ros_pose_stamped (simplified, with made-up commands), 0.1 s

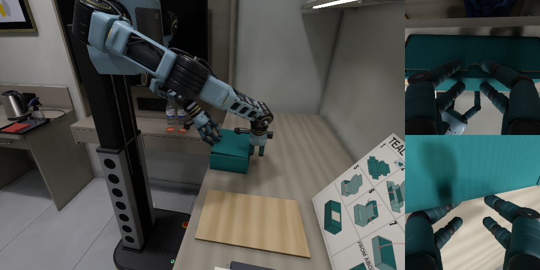R 517 27 910, 2 47 -88, 3 88 47, 29, tips 19 -22 131, 19 23 131, -19 23 131, -19 -23 131. L 339 40 933, 60 -2 -80, 3 100 0, 25, tips 19 19 131, 19 -22 132, -19 -18 131, -19 19 130. Base. Camera 486 -788 1389, -21 86 -46, 97 23 -2
right_pose: {position: {x: 0.5166, y: 0.0268, z: 0.9096}, orientation: {x: 0.015, y: 0.970, z: 0.241, w: 0.004}}
right_gripper: {position: 0.0292}
right_thumb: {thumb_x: 0.0189, thumb_y: -0.0219, thumb_z: 0.1305}
right_index: {index_x: 0.0186, index_y: 0.0235, index_z: 0.1311}
right_middle: {middle_x: -0.0186, middle_y: 0.0231, middle_z: 0.1308}
right_ring: {ring_x: -0.0186, ring_y: -0.0229, ring_z: 0.1310}
left_pose: {position: {x: 0.3391, y: 0.0397, z: 0.9332}, orientation: {x: 0.015, y: 0.948, z: -0.007, w: 0.318}}
left_gripper: {position: 0.0252}
left_thumb: {thumb_x: 0.0187, thumb_y: 0.0190, thumb_z: 0.1312}
left_index: {index_x: 0.0186, index_y: -0.0224, index_z: 0.1323}
left_middle: {middle_x: -0.0186, middle_y: -0.0184, middle_z: 0.1305}
left_ring: {ring_x: -0.0186, ring_y: 0.0185, ring_z: 0.1305}
base: {forward: 0.0000, left: 0.0000, turn_left: 0.000}

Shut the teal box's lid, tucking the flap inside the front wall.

right_pose: {position: {x: 0.5165, y: 0.0265, z: 0.9097}, orientation: {x: 0.015, y: 0.970, z: 0.241, w: 0.004}}
right_gripper: {position: 0.0305}
right_thumb: {thumb_x: 0.0189, thumb_y: -0.0230, thumb_z: 0.1305}
right_index: {index_x: 0.0186, index_y: 0.0236, index_z: 0.1312}
right_middle: {middle_x: -0.0186, middle_y: 0.0228, middle_z: 0.1307}
right_ring: {ring_x: -0.0186, ring_y: -0.0230, ring_z: 0.1311}
left_pose: {position: {x: 0.3383, y: 0.0398, z: 0.9205}, orientation: {x: 0.016, y: 0.956, z: -0.006, w: 0.294}}
left_gripper: {position: 0.0220}
left_thumb: {thumb_x: 0.0186, thumb_y: 0.0195, thumb_z: 0.1315}
left_index: {index_x: 0.0186, index_y: -0.0196, index_z: 0.1319}
left_middle: {middle_x: -0.0186, middle_y: -0.0182, middle_z: 0.1306}
left_ring: {ring_x: -0.0186, ring_y: 0.0196, ring_z: 0.1315}
